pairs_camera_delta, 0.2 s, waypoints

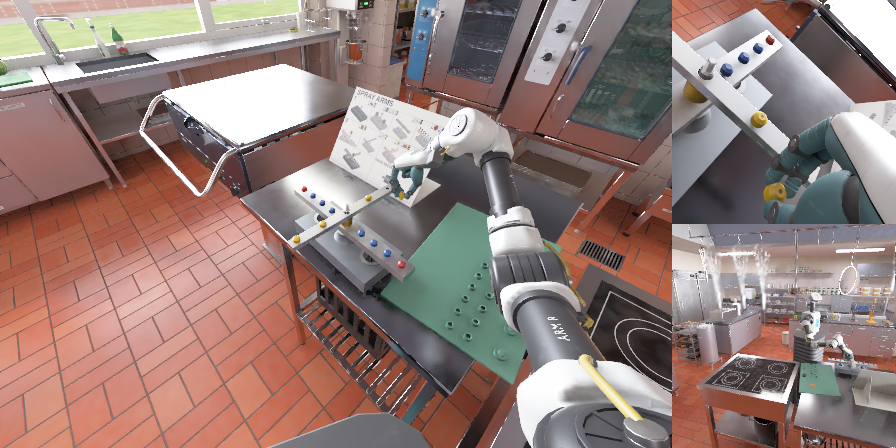R 177 -82 727, 0 73 68, -77 -44 47, 8, tips 15 36 124, 25 59 126, 6 58 125, -10 43 56, -22 42 51. Base. Head -17 44. Camera 622, 0 -72 -69

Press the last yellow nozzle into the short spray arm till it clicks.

position x=-16 y=-39 z=+37 rotation rx=+0.9 ry=+6.8 rz=+5.9 grip=-8 thumb thumb_x=+4 thumb_y=+23 thumb_z=-9 index index_x=-4 index_y=-14 index_z=-6 middle middle_x=+0 middle_y=-9 middle_z=-4 ring ring_x=+0 ring_y=+0 ring_z=+0 little little_x=+0 little_y=+0 little_z=+0 | base forward=+0 left=+0 turn_left=+0.0 | head pan=+0.1 tilt=+0.0
